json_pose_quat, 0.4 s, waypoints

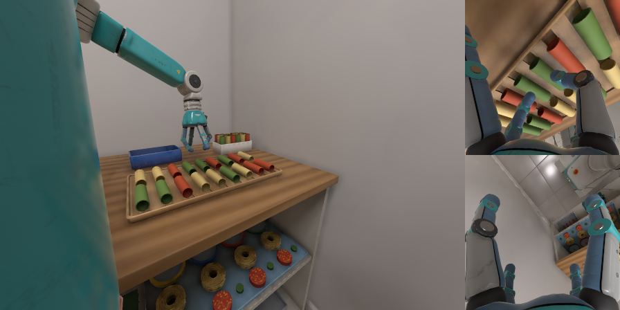R 451 -178 347, 0 0 -100, 0 100 0, 126, tips 0 -73 123, 72 0 123, 0 72 123, -72 0 123. L 383 560 79, -2 -17 -98, 99 -14 1, 33, tips 0 23 123, 96 0 109, 0 -23 123, -90 0 114. Base. Head 50 17. Camera 138 72 218, 61 74 -30, 77 -64 0
{"right": {"position": [0.451, -0.178, 0.347], "rotation": [0.001, 0.000, -1.000, 0.000], "gripper": 0.126, "thumb": [0.000, -0.073, 0.123], "index": [0.072, 0.000, 0.123], "middle": [0.000, 0.072, 0.123], "ring": [-0.072, 0.000, 0.123]}, "left": {"position": [0.383, 0.560, 0.079], "rotation": [0.059, 0.751, 0.655, -0.064], "gripper": 0.033, "thumb": [0.000, 0.023, 0.123], "index": [0.096, 0.000, 0.109], "middle": [0.000, -0.023, 0.123], "ring": [-0.090, 0.000, 0.114]}, "base": [0.000, 0.000, 0.000], "head": [0.880, 0.300]}

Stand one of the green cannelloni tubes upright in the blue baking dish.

{"right": {"position": [0.450, -0.178, 0.347]}, "left": {"position": [0.383, 0.559, 0.034], "rotation": [0.059, 0.748, 0.658, -0.064], "gripper": 0.025, "thumb": [0.000, 0.018, 0.123], "middle": [0.000, -0.019, 0.123], "ring": [-0.096, 0.000, 0.109]}, "head": [0.878, 0.299]}
